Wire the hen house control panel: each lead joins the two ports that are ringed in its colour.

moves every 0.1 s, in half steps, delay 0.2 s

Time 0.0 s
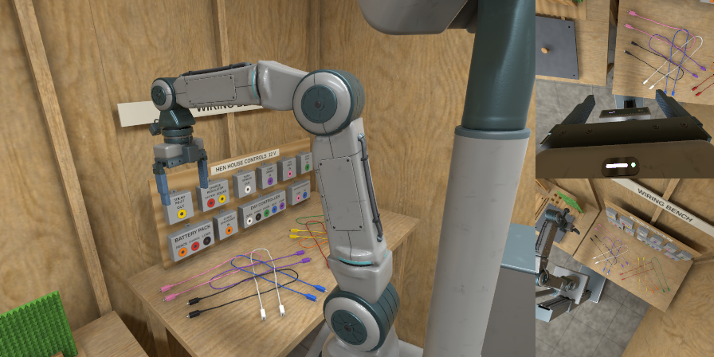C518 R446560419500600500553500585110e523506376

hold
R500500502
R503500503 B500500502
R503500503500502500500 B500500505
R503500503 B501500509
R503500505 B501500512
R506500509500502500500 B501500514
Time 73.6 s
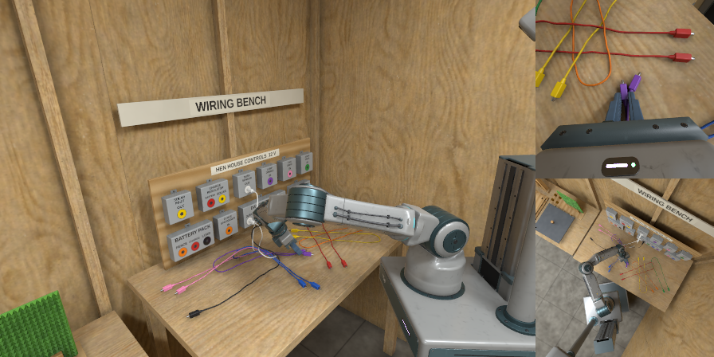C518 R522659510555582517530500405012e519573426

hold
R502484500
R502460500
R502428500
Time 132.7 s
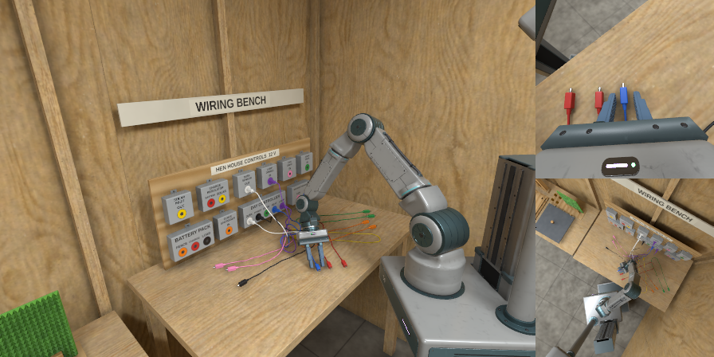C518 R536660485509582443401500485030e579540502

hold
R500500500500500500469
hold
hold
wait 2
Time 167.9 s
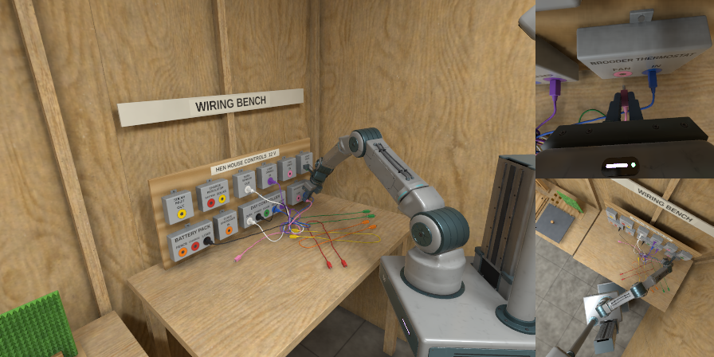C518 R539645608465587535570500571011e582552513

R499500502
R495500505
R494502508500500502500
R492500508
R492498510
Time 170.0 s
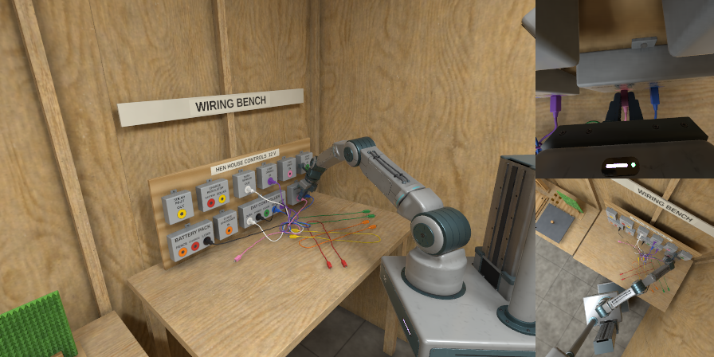C518 R533645614465588533570501571011e578561517

hold
hold
R497500503502500500500
hold
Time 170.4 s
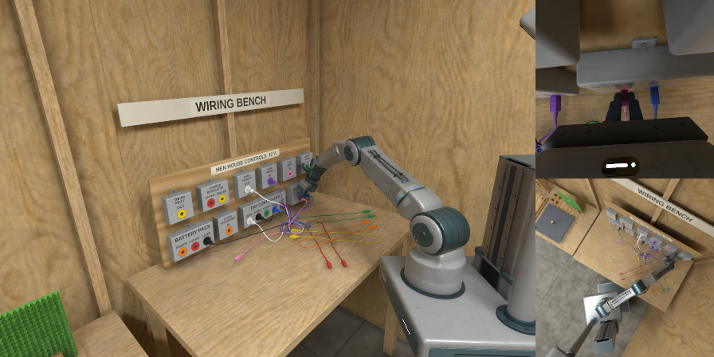C518 R533645614464587534570501571011e579560516

R497500503504500501500
R498498500
R500498498
hold
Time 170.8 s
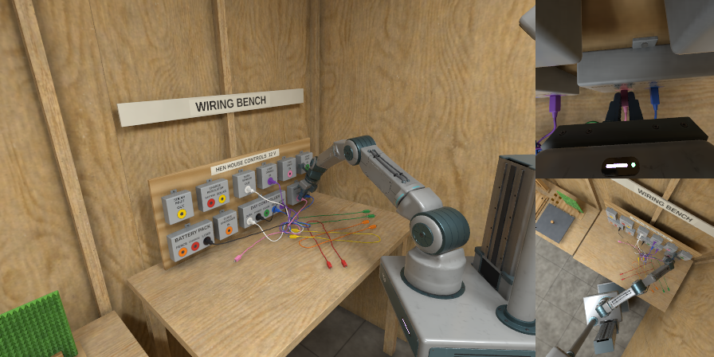C518 R533645614465587535570500571011e579559516

hold
R500498498500500502519
hold
hold
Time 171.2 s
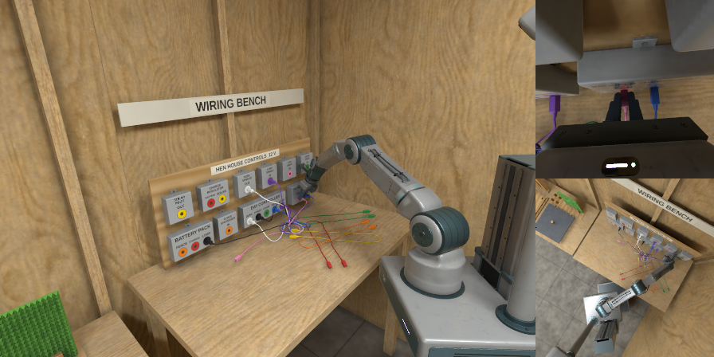C518 R533645614464586536570500571023e579559516

hold
R502498500
R505482497
R509460494
R514432488
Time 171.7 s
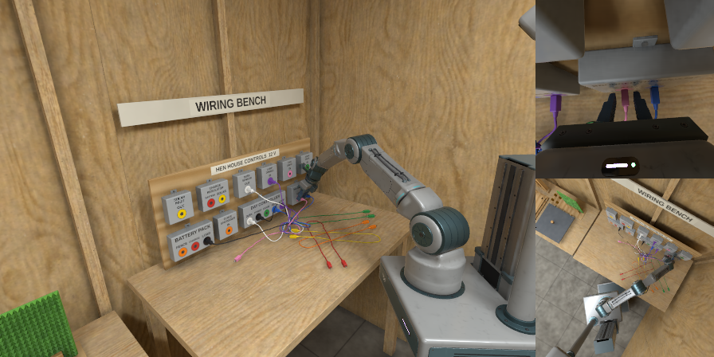C518 R534644613464586536570500571030e580558515

R518412483
R520394481
R519388479
R517386477500498498500
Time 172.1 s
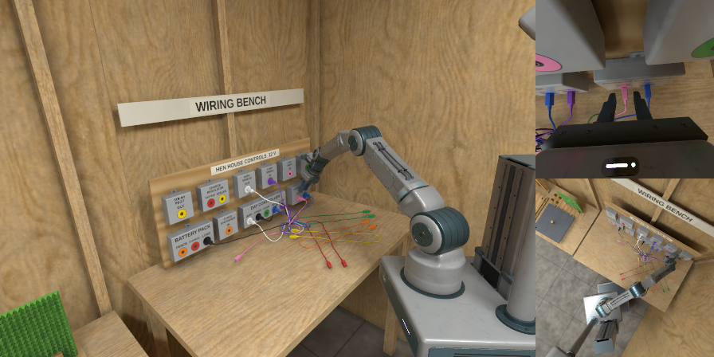C518 R537628611464586536570500571030e582547510

R514388472500496500500
R492400452500488500500
R470420431500478500510
R445452415500468500500
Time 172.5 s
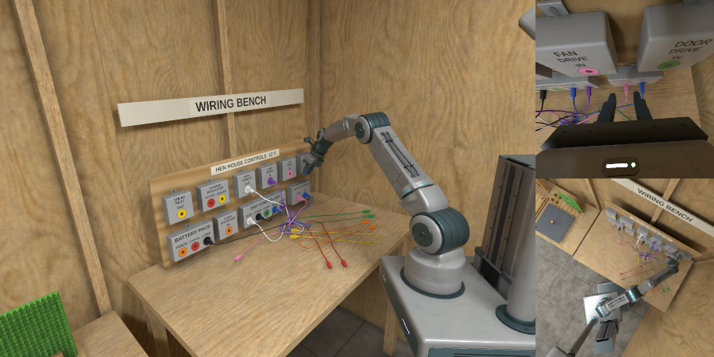C518 R539606605463586535568500573030e585535501

R431478406500462502500
R424496402500460502500
R422500402500460502500
R422502402500460502500
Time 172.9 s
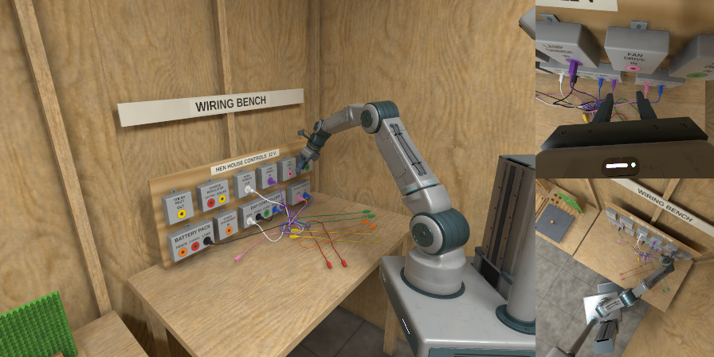C518 R527599586455585525548500588040e586527492

R422502404500460502500
R422502402500458502500
R422500402499458502500
R422502402499460502500
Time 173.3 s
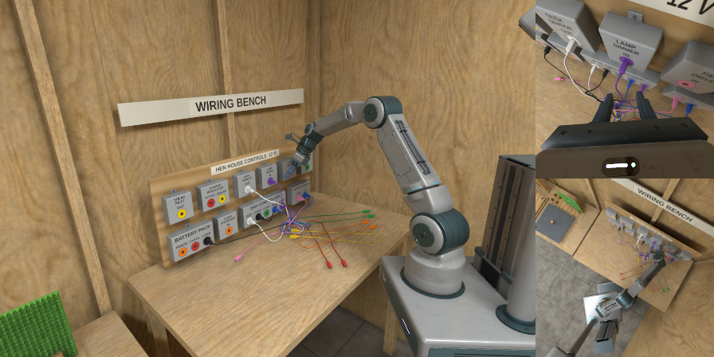C518 R513600569449585514526499597040e586524488

R422502404499460502500
R422502402500460502500
R424502404500460502500
R424502404499460502500
